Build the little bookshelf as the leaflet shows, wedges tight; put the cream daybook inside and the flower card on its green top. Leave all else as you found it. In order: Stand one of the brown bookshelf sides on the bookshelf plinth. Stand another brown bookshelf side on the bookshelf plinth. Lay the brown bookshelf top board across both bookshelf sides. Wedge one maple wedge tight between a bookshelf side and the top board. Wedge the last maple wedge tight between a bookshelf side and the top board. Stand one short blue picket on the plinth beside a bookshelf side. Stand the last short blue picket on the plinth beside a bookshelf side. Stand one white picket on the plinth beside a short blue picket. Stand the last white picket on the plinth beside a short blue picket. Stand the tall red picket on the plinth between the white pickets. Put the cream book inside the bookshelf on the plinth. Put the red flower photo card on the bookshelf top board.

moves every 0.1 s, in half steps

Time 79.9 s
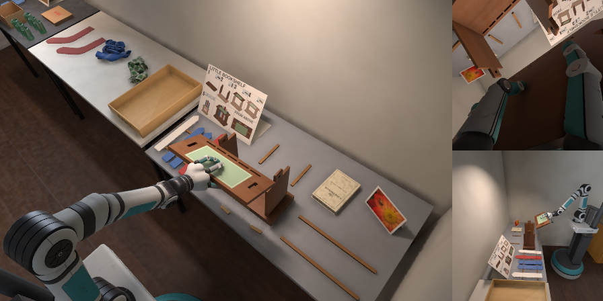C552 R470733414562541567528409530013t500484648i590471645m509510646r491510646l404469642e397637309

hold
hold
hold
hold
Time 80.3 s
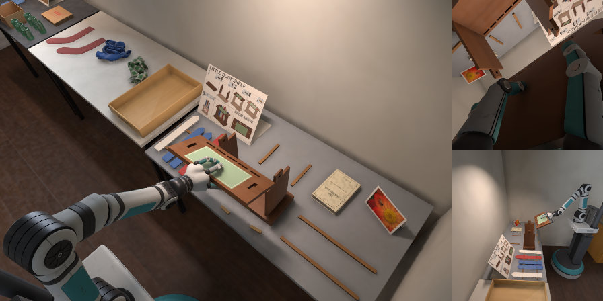C552 R470734414562541567528409530013t500484647i590471645m509510647r491511646l404469642e396637308

hold
hold
R502498498502500498500
R508502506504502496500
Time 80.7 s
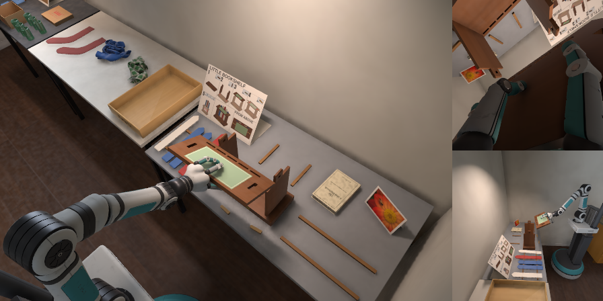C552 R470734414563540567527408529013t500484647i590471645m509510646r491511646l404469642e396637309

R516506514506502494500
R522510520506502492500
R529516529510504488500
R535520539514504484500
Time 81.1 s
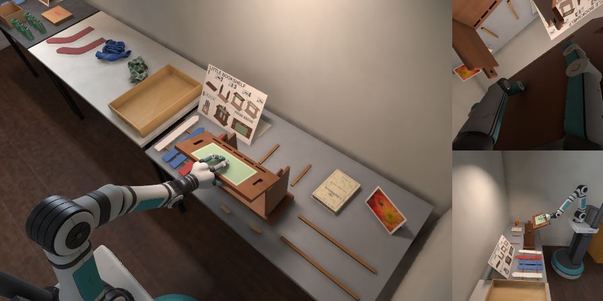C552 R476737420567531567521405523013t500484647i590471645m509510646r491511646l404469642e401639318

R543526547516502482500
R549528551518502482500
R549530551520502482500t501522486r498493498
R549530549520500480500
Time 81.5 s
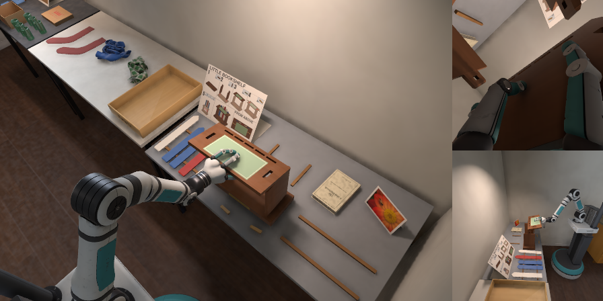C552 R487744433571513569509401509013t500484647i590471645m509510647r491511646l404469642e413649338

R545530545518498482500
R539528541516498486500
R531524533514498488500
R526522523512498490500
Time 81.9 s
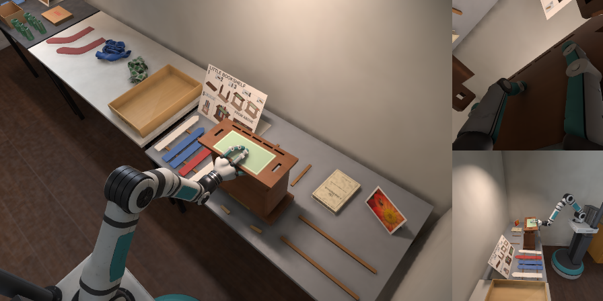C552 R495751442570498571498400498013t500484647i590471645m509510647r491511646l404469642e423663351

R518518512508498494500
R510512506506500496500
R504504502
R500500500
